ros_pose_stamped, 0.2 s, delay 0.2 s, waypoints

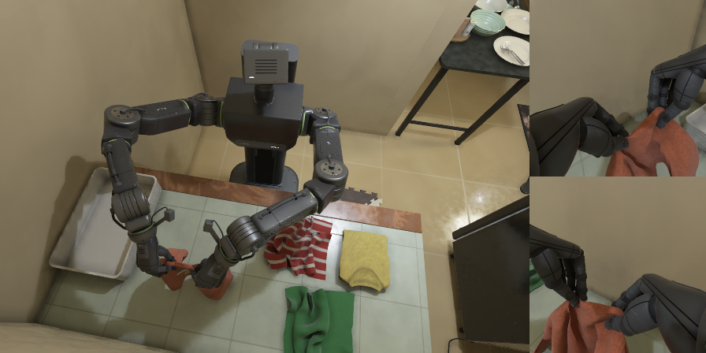R 631 -172 1123, 1 39 -92, 100 -2 0, 1, tips 13 29 106, 18 43 106, 1 43 106, -11 39 103, -23 40 92. L 636 -107 1115, -11 -54 -84, -98 20 1, 0, tips 13 -34 105, 19 -44 106, 3 -43 106, -11 -38 103, -24 -40 91. Base. Camera 747 70 1909, -46 -4 -89, -12 99 2
right_pose: {position: {x: 0.6310, y: -0.1724, z: 1.1231}, orientation: {x: -0.700, y: -0.686, z: -0.142, w: 0.139}}
right_gripper: {position: 0.0015}
right_thumb: {thumb_x: 0.0128, thumb_y: 0.0292, thumb_z: 0.1057}
right_index: {index_x: 0.0185, index_y: 0.0433, index_z: 0.1059}
right_middle: {middle_x: 0.0009, middle_y: 0.0434, middle_z: 0.1064}
right_ring: {ring_x: -0.0110, ring_y: 0.0390, ring_z: 0.1030}
right_little: {little_x: -0.0228, little_y: 0.0398, little_z: 0.0917}
left_pose: {position: {x: 0.6359, y: -0.1066, z: 1.1151}, orientation: {x: 0.607, y: -0.741, z: 0.179, w: 0.223}}
left_gripper: {position: 0.0000}
left_thumb: {thumb_x: 0.0126, thumb_y: -0.0342, thumb_z: 0.1049}
left_index: {index_x: 0.0187, index_y: -0.0441, index_z: 0.1061}
left_middle: {middle_x: 0.0028, middle_y: -0.0429, middle_z: 0.1064}
left_ring: {ring_x: -0.0106, ring_y: -0.0380, ring_z: 0.1025}
left_little: {little_x: -0.0237, little_y: -0.0399, little_z: 0.0913}
base: {forward: 0.0000, left: 0.0000, turn_left: 0.000}

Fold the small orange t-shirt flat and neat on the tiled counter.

right_pose: {position: {x: 0.6242, y: -0.1777, z: 1.0806}, orientation: {x: -0.702, y: -0.683, z: -0.146, w: 0.141}}
right_gripper: {position: 0.0000}
right_thumb: {thumb_x: 0.0170, thumb_y: 0.0640, thumb_z: 0.0887}
right_index: {index_x: 0.0156, index_y: 0.0250, index_z: 0.0971}
right_middle: {middle_x: 0.0042, middle_y: 0.0332, middle_z: 0.1004}
right_ring: {ring_x: -0.0106, ring_y: 0.0378, ring_z: 0.1024}
right_little: {little_x: -0.0235, little_y: 0.0406, little_z: 0.0916}
left_pose: {position: {x: 0.6309, y: -0.1118, z: 1.0743}, orientation: {x: 0.608, y: -0.742, z: 0.179, w: 0.218}}
left_gripper: {position: 0.0005}
left_thumb: {thumb_x: 0.0170, thumb_y: -0.0680, thumb_z: 0.0855}
left_index: {index_x: 0.0153, index_y: -0.0234, index_z: 0.0962}
left_middle: {middle_x: 0.0041, middle_y: -0.0323, middle_z: 0.1004}
left_ring: {ring_x: -0.0106, ring_y: -0.0386, ring_z: 0.1024}
left_little: {little_x: -0.0235, little_y: -0.0408, little_z: 0.0917}
base: {forward: 0.0000, left: -0.0002, turn_left: 0.000}
